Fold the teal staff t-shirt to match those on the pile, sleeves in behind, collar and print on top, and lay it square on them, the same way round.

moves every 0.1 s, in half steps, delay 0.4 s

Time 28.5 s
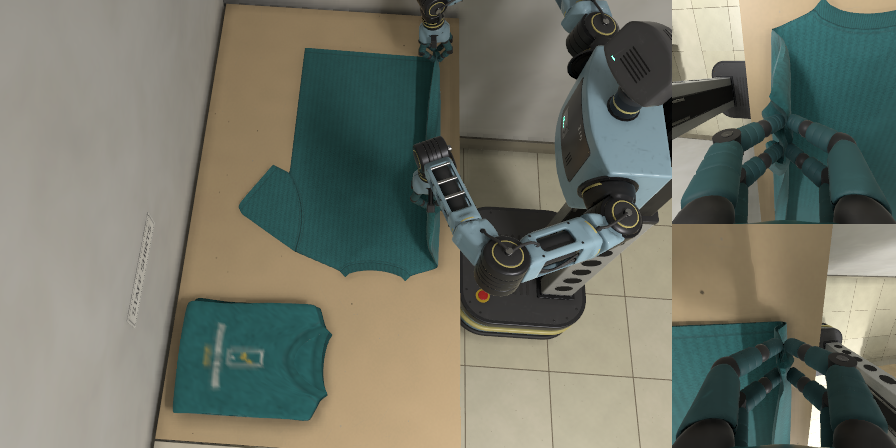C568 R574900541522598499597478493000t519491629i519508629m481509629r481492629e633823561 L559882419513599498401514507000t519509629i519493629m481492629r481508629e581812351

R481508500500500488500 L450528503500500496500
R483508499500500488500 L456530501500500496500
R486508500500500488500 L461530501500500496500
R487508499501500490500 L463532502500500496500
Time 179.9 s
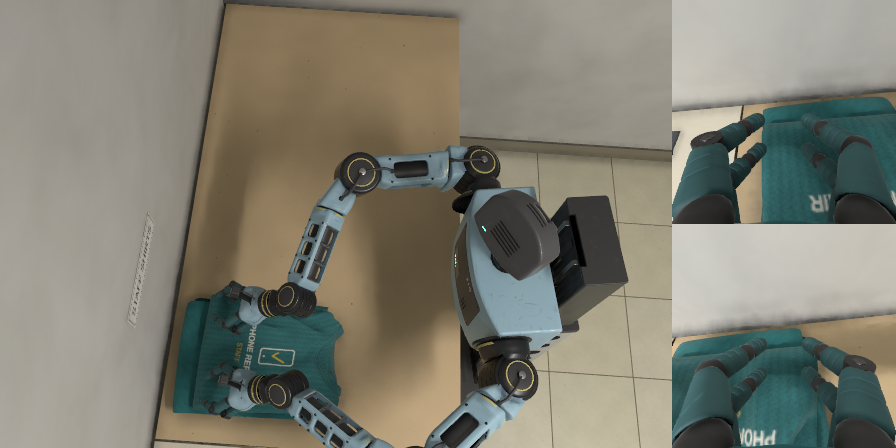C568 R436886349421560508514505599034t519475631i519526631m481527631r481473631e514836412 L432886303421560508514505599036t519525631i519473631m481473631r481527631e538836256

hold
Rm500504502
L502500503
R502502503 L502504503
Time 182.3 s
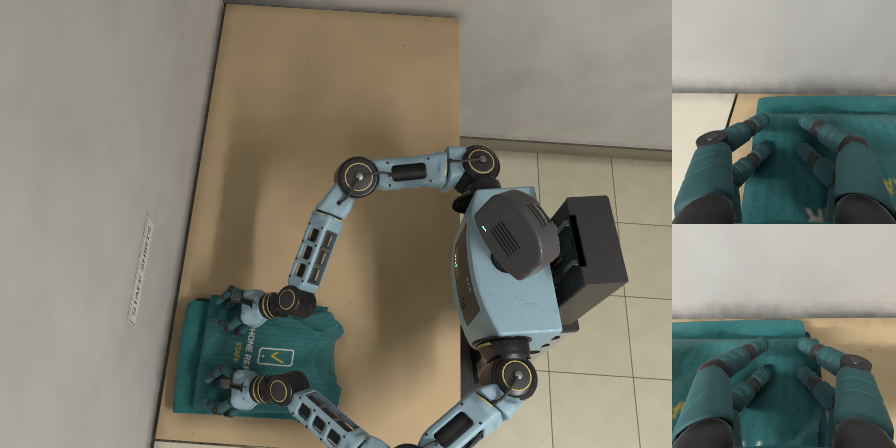C568 R435896350419559506507500600029t519477631i519522631m481523631r481477631e513841412 L431896304420559506508500600029t519523631i519477631m481477631r481523631e536842257

hold
L501500502
R503502501
L501502502
R501502502
R501502502500502500500 L501502502
R501502502r500499500
R501502502 L499500503
L499500503
L499500503
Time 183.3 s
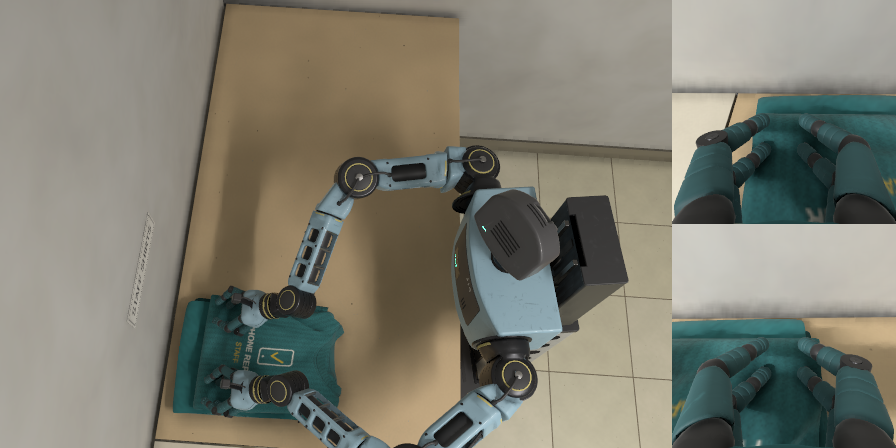C568 R435896350419559506507500600029t519477631i519522631m481523631r481477631e513841412 L431896304420559506508500600029t519523631i519477631m481477631r481523631e536843257

R498500501 L497500502
R496500500r500498500 L495498503m500499500
R494500501 L492498503
R492500503 L492498503e494498509
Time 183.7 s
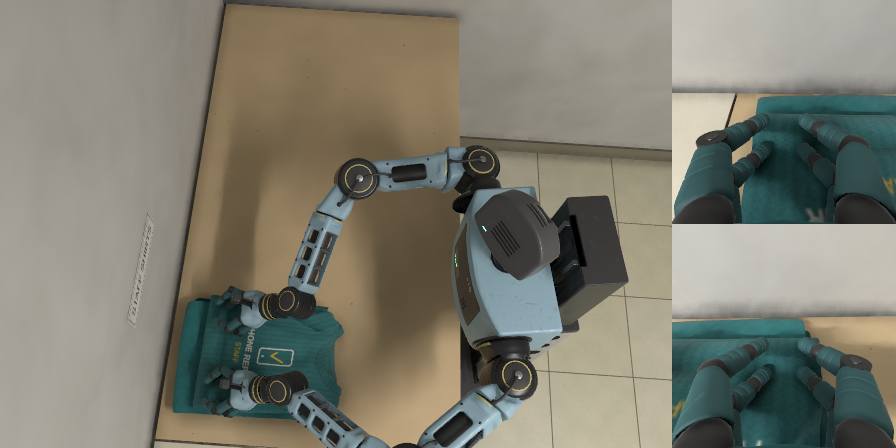C568 R435897350419559506508500600029t519477631i519522631m481523631r481477631e513841412 L431897304419559506508500600029t519523631i519477631m481477631r481523631e535843258

R490500504 L492500503e494498509
R488500503 L489500502e491496513
R488500503 L488500503
R486500504 L488498503
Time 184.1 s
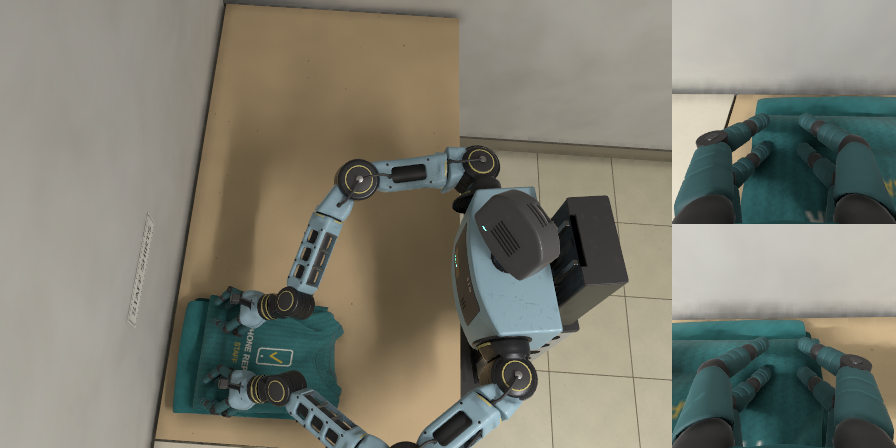C568 R434897350419559506508500600029t519477631i519522631m481523631r481477631e513842411 L430897304420559506508500600029t519523631i519477631m481477631r481523631e535843258

R486498504m500500499 L488496503m500500501
R484498505 L487498501
R485498502 L486498504
R485500502m500501500 L486498504
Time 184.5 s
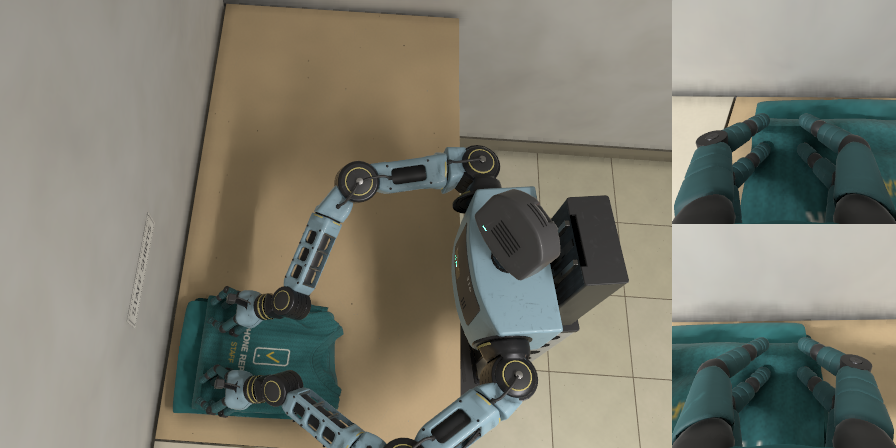C568 R432897350419559506508500600029t519477631i519522631m481523631r481476631e513842410 L428897304420559506508500600029t519523631i519477631m481477631r481523631e533842260

R488500503r500500501 L488500503
R489500505 L489500502
R489498505m500501501 L490500504
Rr500501500 Lm500500499
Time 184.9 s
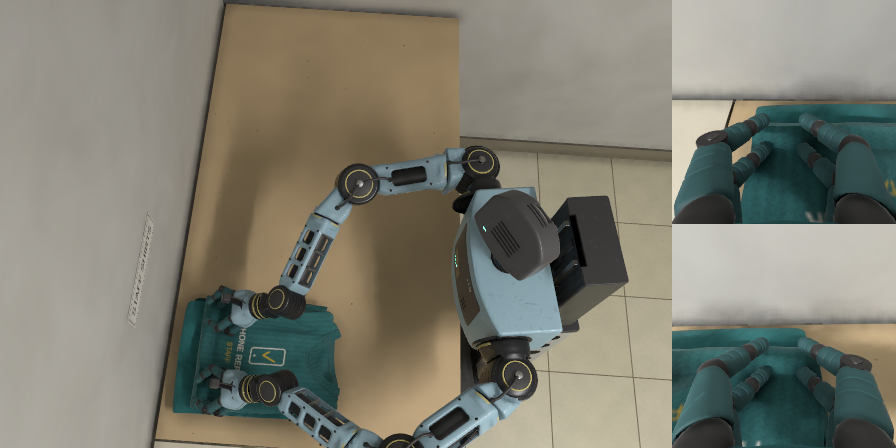C568 R429897351420559506508500600029t519477631i519522631m481523630r481476631e513843409 L425897304420559506508500600029t519523631i519477631m481477632r481523631e532842262

R497500502
hold
hold
hold
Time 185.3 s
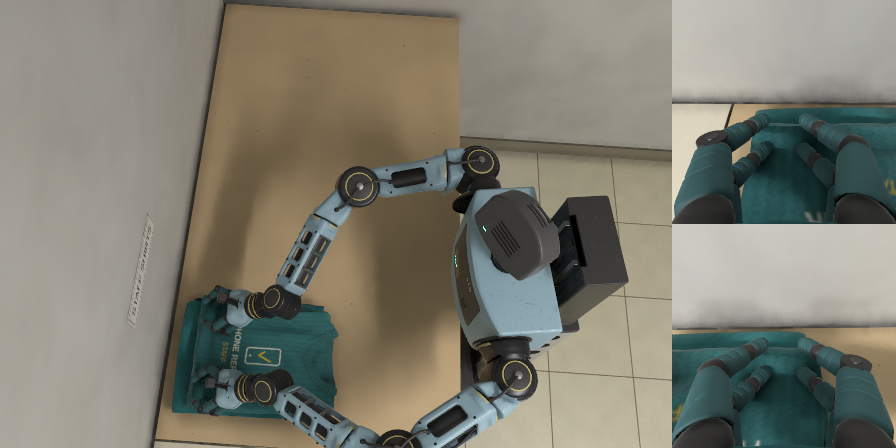C568 R426897351419559506508500600029t519477631i519522631m481523630r481476632e514844408 L423897305420559506508500600029t519523631i519477631m481477632r481523631e531843264

Lm500499500
L500500500
L498500501r500501501
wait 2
Lm500500501
hold
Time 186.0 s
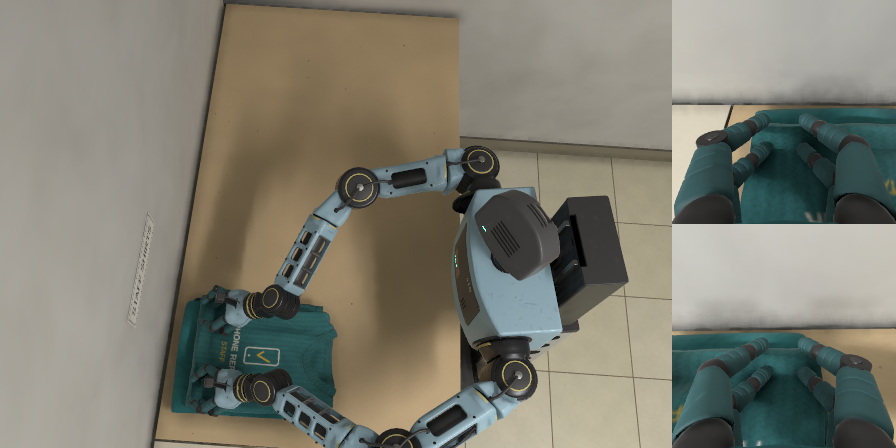C568 R426897351419559506508500600029t519477631i519522631m481523631r481477631e514844408 L423897305420559506508500600029t519523631i519477631m481477631r481523631e531843264

hold
L501502502r500501500
R499504503
Rr500500499 L501504502
R501506502 L501504502501500502500
R502506503 L501506502
Rm500499500r500499500 Lr500501500
R499504503 L501506502
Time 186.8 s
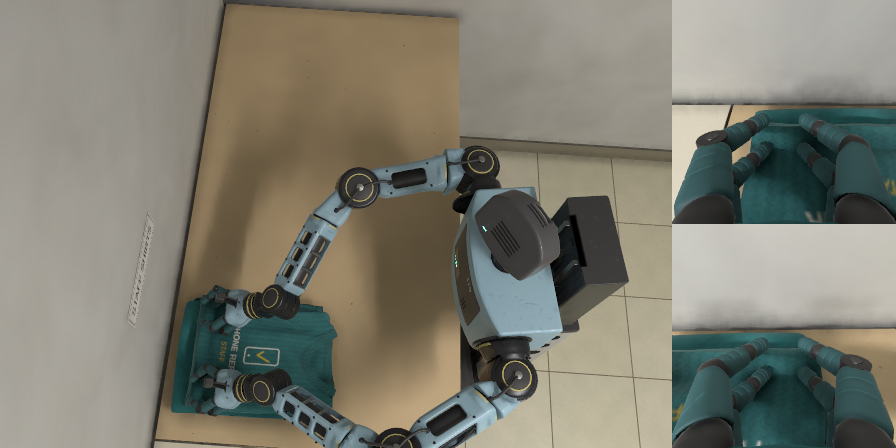C568 R426897351419559506508500600029t519477631i519522631m481523631r481477631e514844408 L423897305420559506508500600029t519523631i519477631m481477631r481523631e530843264

R499504503 Lm500499500
R499504503r500500501 Lr500501500
R498504501
R497504502m500501500 L498504501m500500499
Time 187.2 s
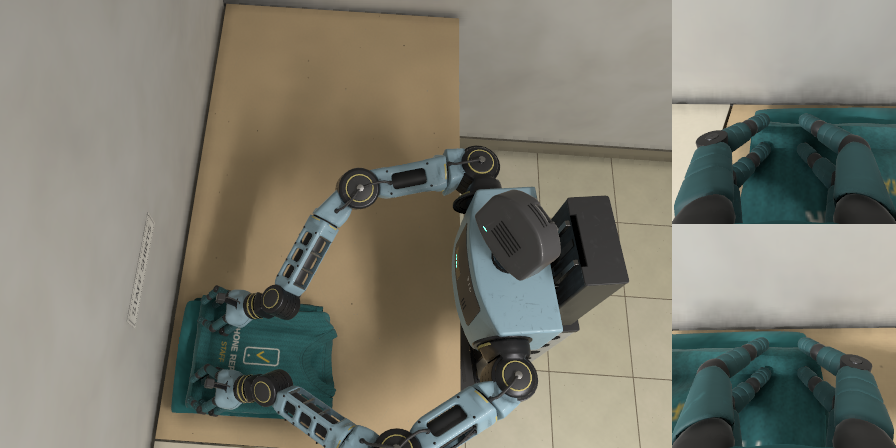C568 R426898351419559506508500600029t519477631i519522631m481523631r481477630e514845408 L423898305419558506508500600029t519523631i519477631m481477631r481523631e531843264

R495504503 L496504500
R492504503 L494504501
R492504503 L492504503
R489504502m500501501 L489502502m500499501
R488504503 L488502503
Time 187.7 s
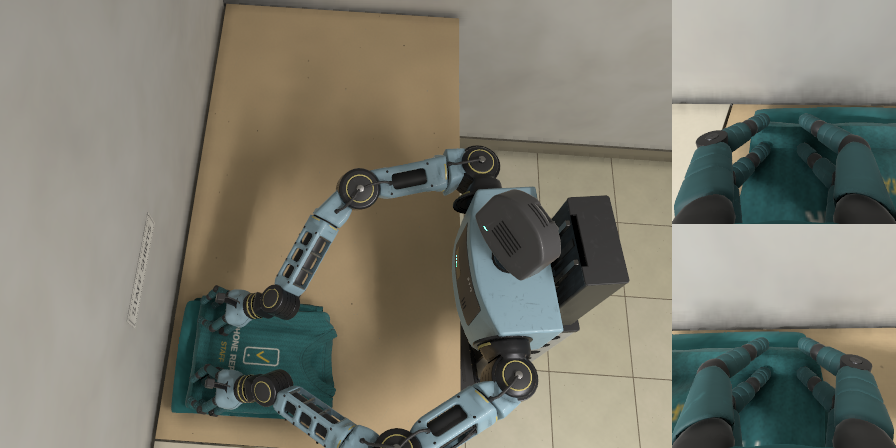C568 R426898351419559506508500600029t519477631i519522631m481522631r481477631e514845407 L423898305419558506508500600029t519523631i519477631m481477631r481523631e531844264

R488502503m500502501 L488502503
R488502503r500499501 L488504503
hold
Lr500501501
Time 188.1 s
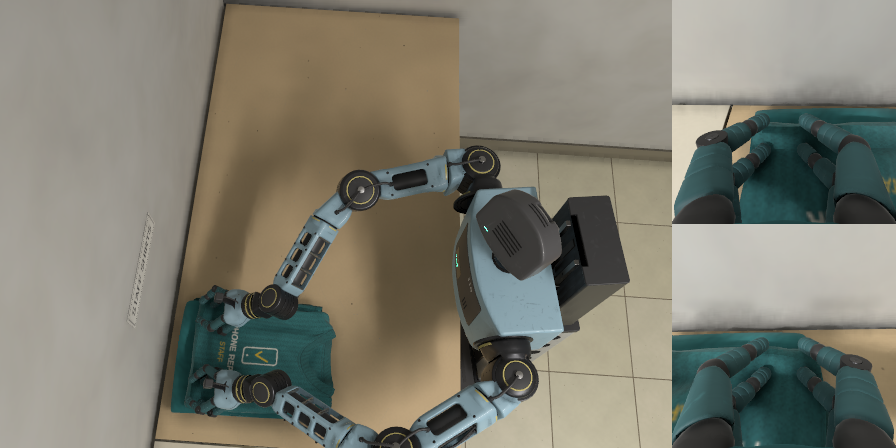C568 R425898351419559506508500600029t519477631i519522631m481522631r481477631e514846406 L422898305419559507508500600029t519523631i519477631m481477630r481523631e530844265

hold
hold
R499500503 L497498502m500499501
R499494503m500503501 L497494502
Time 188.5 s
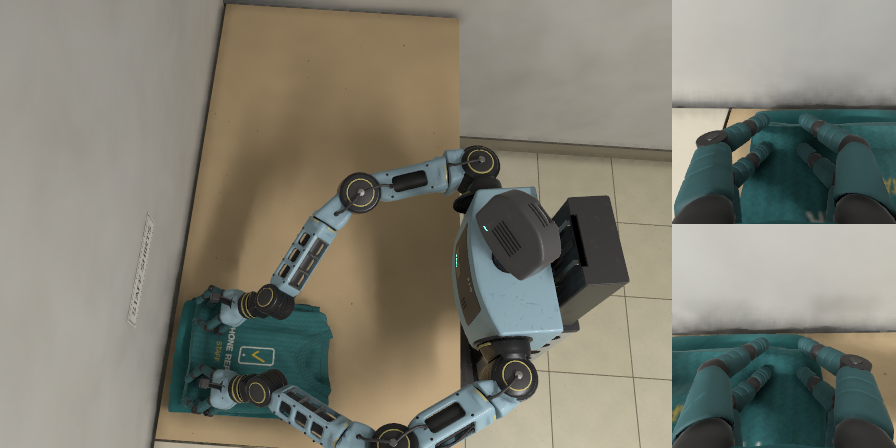C568 R423898351419559506508500600029t519477631i519522631m481522631r481477631e514846405 L420898305419559506508500600029t519523631i519477631m481477631r481523631e529844267

R498488501 L497488502
R499484503501500502500r500499500 L499484503498500501500
R501480502m500502500 L502480503
R504480502m500501500 L504480502m500499500
R503482501m500499499 L502482503
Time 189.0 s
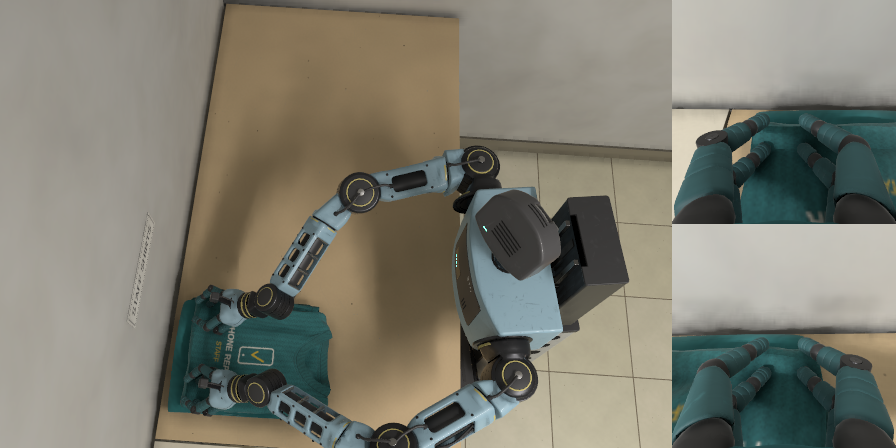C568 R422897351419559506508500600029t519477631i519522631m481523631r481477632e514846405 L419897305419559506508500600029t519523631i519477631m481477631r481523631e529844267

R503484501500498500500t500498500i500503500m500500499r500498499 L501484502t500502500i500497500m500498500r500502500
R501486502 L499486503
R497488502t500496500i500504500m500503500r500497500 L498488504t500504500i500496500m500497499r500503499
R494490501500500500500i500503500 L494490506
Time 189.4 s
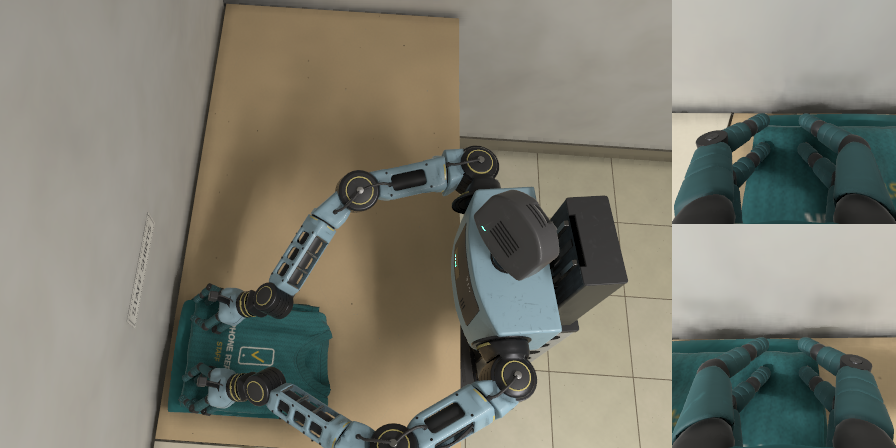C568 R422894351419558507508500600029t519477631i519522631m481525632r481476632e514844406 L419894305419559506508500600029t519523631i519477631m481476632r481524632e529842266

R489492502t500496500i500504500m500504500r500496500 L490492506t500504500i500496500m500496500r500503500
R489494505r500497500 L488494507m500497500
R489496505t500497500i500503500m500503500r500497500 L488494507t500503500i500497500m500497500r500503500
R489498505 L488496507
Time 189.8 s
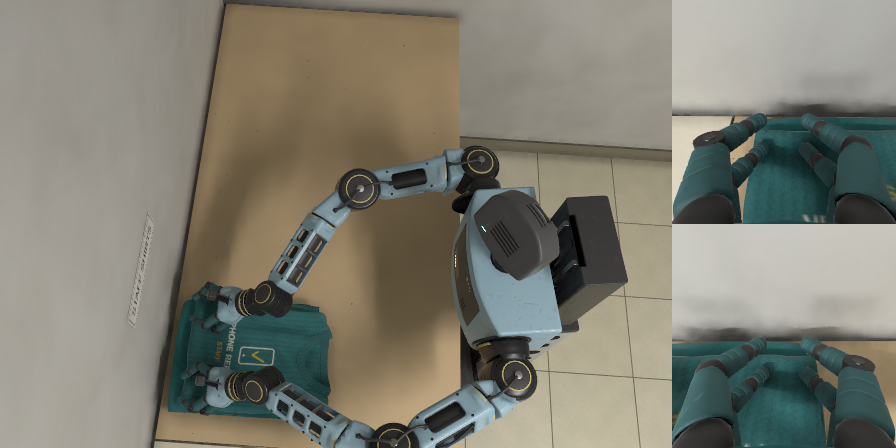C568 R422892351419558506507499600035t519474631i519526631m481526631r481474631e514843406 L418892305419558506508500600035t519526631i519474631m481474631r481526631e529841266

R490498504t500499500 L490496506t500501500
hold
hold
hold
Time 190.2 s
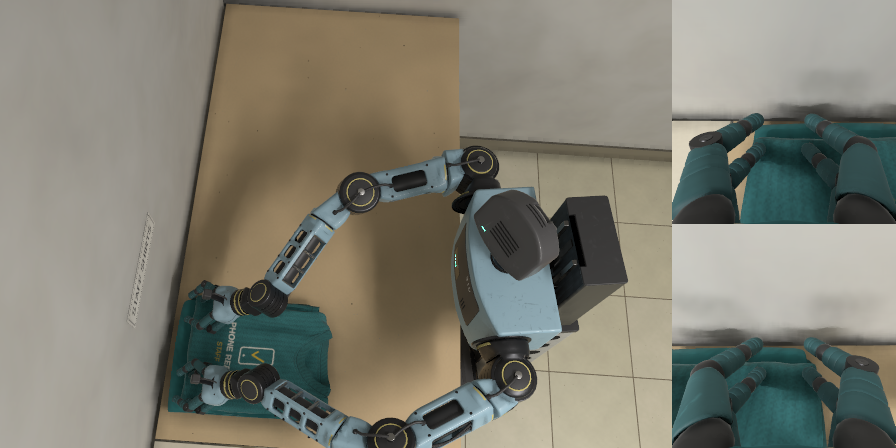C568 R419891351419559506507499600042t519470631i519529631m481529631r481471631e514844404 L416891306419559506508500600042t519529631i519471631m481471631r481529631e528841269

hold
hold
hold
L504498502
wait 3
R501502502 L504502502
R501504502 L504504502
R501508502 L501508502
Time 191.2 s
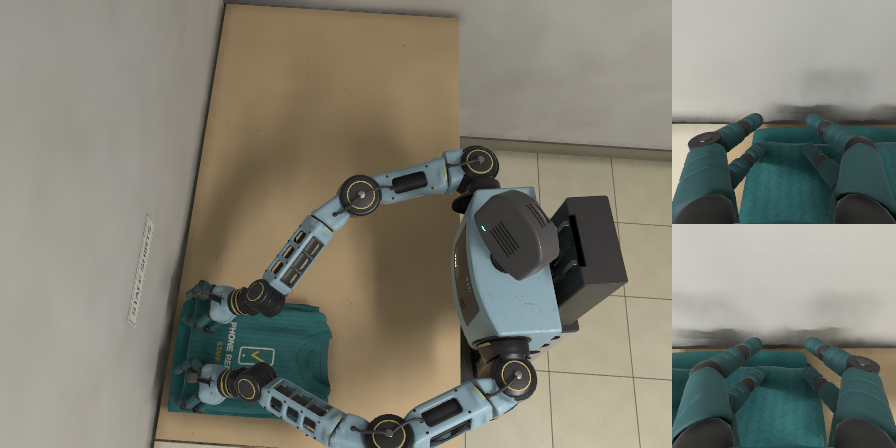C568 R418891352419559506507499600043t519470631i519530631m481529631r481471631e515845403 L415891306419558506508500600043t519530631i519470631m481470631r481530631e527842270

R504510502 L501510502
R504512502 L501514502
R502514503 L501516502
R501516502 L501516502
R501516502 L501514502
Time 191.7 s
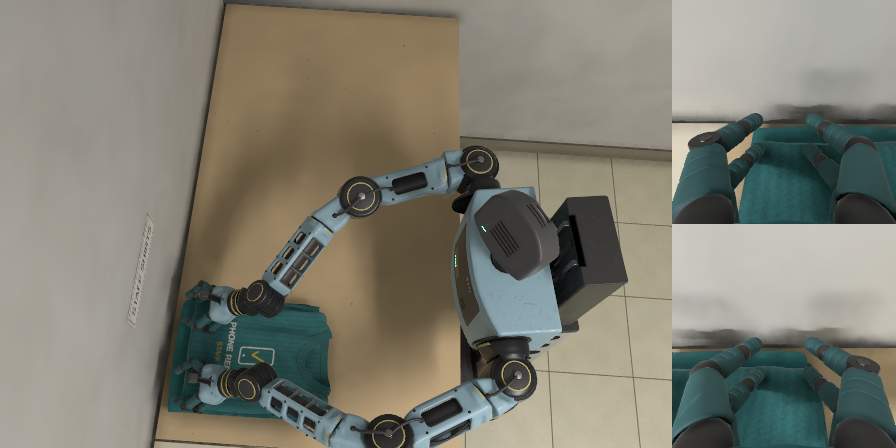C568 R417893351419559506507499600043t519470631i519530631m481529631r481471631e515845402 L415892306419558506508500600043t519530631i519470631m481470631r481530631e527842270

R501514502 L502514503
R502512503 L504514502
R502510503 L503512501
R502510503m500501500r500499500 L503512501
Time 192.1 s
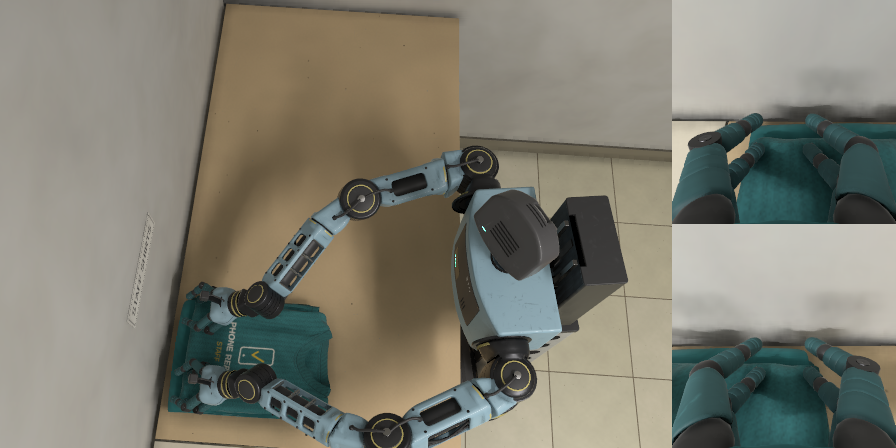C568 R417895351419559506507499600043t519470631i519530631m481529631r481470631e515847402 L414895306419558506508500600043t519530631i519470631m481470631r481530631e526844271

Lr500502501
L501506502499500498500
R501504502499500498500 Lm500499500
Rm500502500
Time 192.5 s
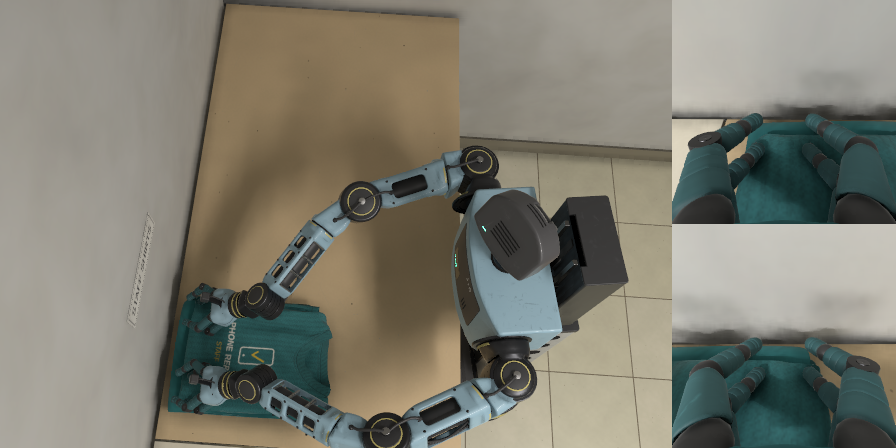C568 R417897351419558506507499600043t519470631i519530631m481529631r481470631e515848401 L414897307419558506508500600043t519530631i519470631m481470631r481529631e526845272

Lr500503500
R503504501500500500500m500503501
hold
Rm500503501 Lm500499501r500503501
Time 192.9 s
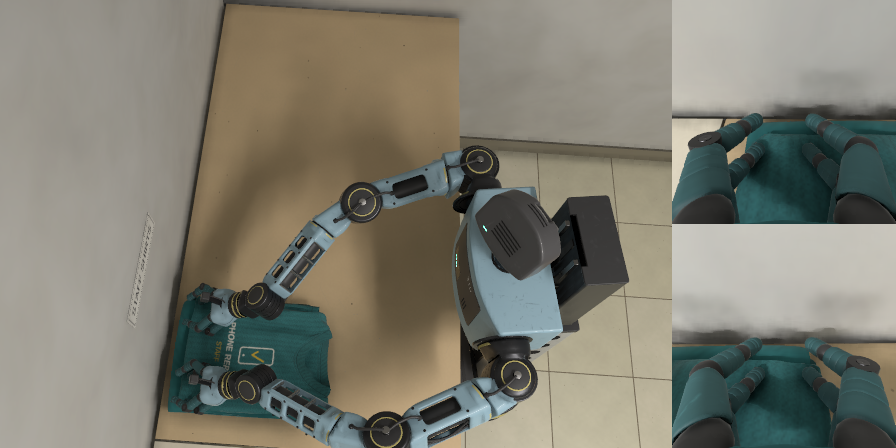C568 R417898352419559506507500600043t519470631i519530631m481529631r481470631e515849401 L414898307419559506508500600043t519530631i519470631m481470631r481529631e526845272

Rt500501500i500499500m500501500r500501500 Lt500499500i500501500m500500501r500501501
Rt500504499i500494499m500494499r500506499 Lt500496499i500507499m500506499r500494499
R502502499t500504500i500497500m500497500r500503500 L502504503t500496500i500504500m500503500r500497500
Rt500507499i500490498m500490498r500510498 L501504506t500494499i500509498m500510498r500491498
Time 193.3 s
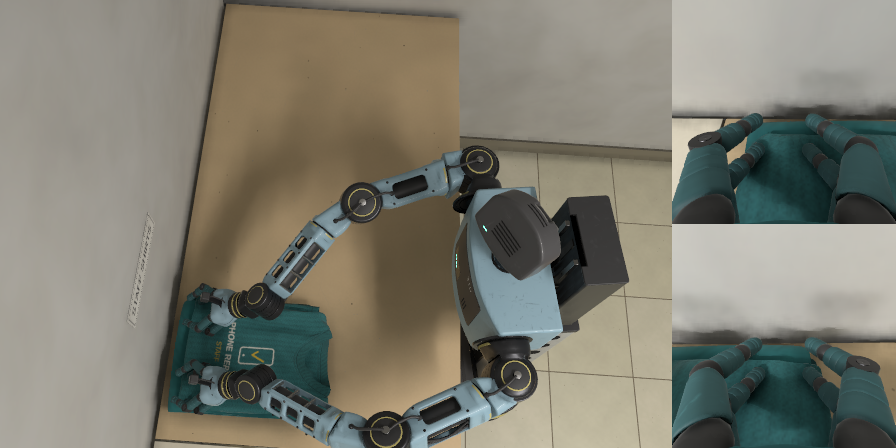C568 R417898351419559506508500600043t519470631i519530631m481529631r481470631e515849400 L414898307419559506508500600043t519530631i519470631m481470631r481529631e526845272

R502502496t500503500i500498500m500497500r500504500 L501504506t500497500i500502500m500504500r500497500
R502502496t500506499i500490498m500490498r500511498 L503504508t500495499i500509498m500510498r500491498
R502502496t500502501i500499501m500498501r500503501 Lt500498501i500501501m500503501r500497501
R502502496t500503499i500495499m500494499r500506499 L504504507t500497499i500505499m500507498r500494499
R501502497t500509498i500487497m500486496r500515496 L503504505t500490497i500514496m500516495r500484496
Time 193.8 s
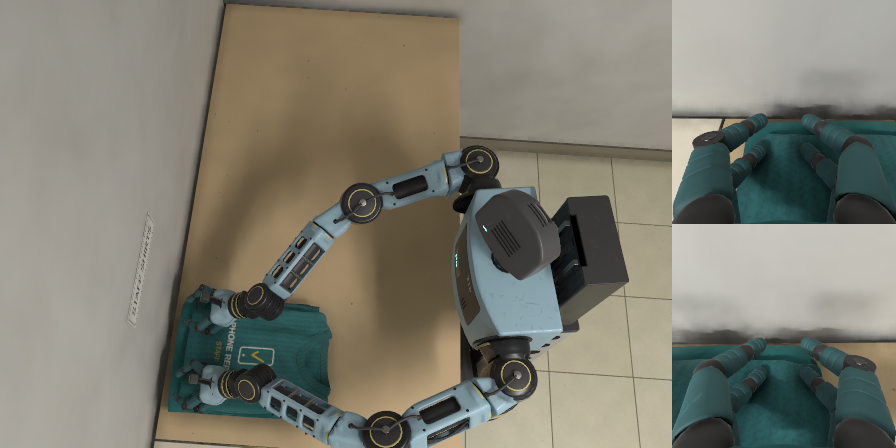C568 R417898351419559506508500600032t519475630i519523630m481524630r481474630e515849400 L414898307419559506508500600032t519525631i519477630m481474631r481526630e526845272

R501502497t500502500i500498500m500497500r500503500 L501504506t500499500i500501500m500503499r500498500
R501502497t500506499i500491498m500490497r500511497 L501504506t500494499i500509498m500511497r500490497
R502502496t500499501i500501501m500500501r500501500 L503504505t500502503i500495503m500498503r500503502
R502502496t500506498i500491497m500490497r500510497 L503504505t500497499i500505499m500506499r500492498
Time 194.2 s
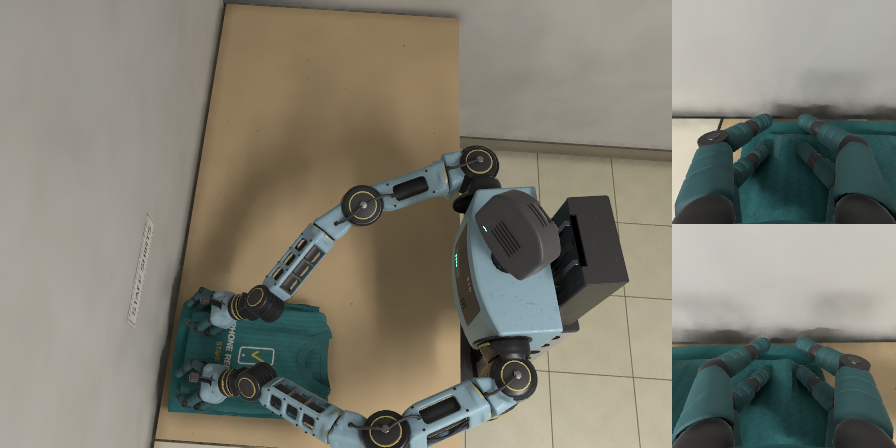C568 R417898350419559506508500600023t519479630i519519630m481521630r481478630e516850399 L414898308419559506508500600024t519521630i519481630m481477631r481523630e526845273

R502502496t500499501i500501502m500500501r500501501 L501504506t500500502i500496503m500500502r500499502
Rt500506499i500492498m500490497r500511497 L501504506t500497500i500500501m500502501r500498501
R502502496t500500502i500505503m500501502r500501502 L501504506t500498501m500502501r500498501
Rt500501500i500498500m500496499r500503499 L501504506t500496500i500502500m500505500r500497500
